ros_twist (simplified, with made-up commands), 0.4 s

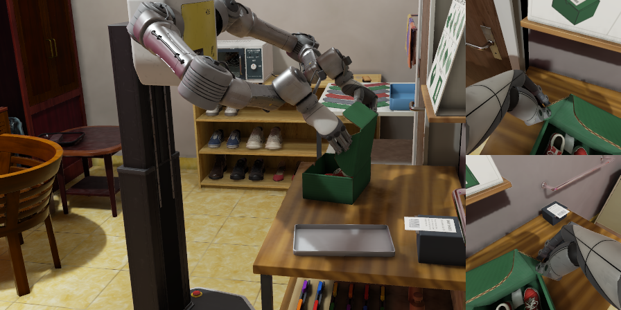R 611 -88 198, 24 59 -77, 71 -65 -28, 0, tips 17 41 134, 25 56 135, 6 57 135, -11 56 131. L 617 180 199, 22 -60 -77, -73 -62 28, 0, tips 17 -41 134, 25 -56 135, 6 -57 134, -11 -56 131. Base. Camera 1005 -1644 673, -41 86 -30, 91 42 -5

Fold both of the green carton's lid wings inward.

right_twist: {linear: {x: -0.019, y: 0.034, z: 0.002}, angular: {x: 0.14, y: 0.11, z: -0.57}}
right_gripper: {position: 0.000}
right_thumb: {thumb_x: 0.000, thumb_y: 0.000, thumb_z: 0.000}
right_index: {index_x: 0.000, index_y: 0.000, index_z: 0.000}
right_middle: {middle_x: 0.000, middle_y: 0.000, middle_z: 0.000}
right_ring: {ring_x: 0.000, ring_y: 0.000, ring_z: 0.000}
left_twist: {linear: {x: -0.020, y: -0.034, z: 0.002}, angular: {x: -0.01, y: 0.05, z: 0.66}}
left_gripper: {position: 0.000}
left_thumb: {thumb_x: 0.000, thumb_y: 0.000, thumb_z: 0.000}
left_index: {index_x: 0.000, index_y: 0.000, index_z: 0.000}
left_middle: {middle_x: 0.000, middle_y: 0.000, middle_z: 0.000}
left_ring: {ring_x: 0.000, ring_y: 0.000, ring_z: 0.000}
cmd_vel: {linear: {x: 0.000, y: 0.000}, angular: {z: 0.000}}
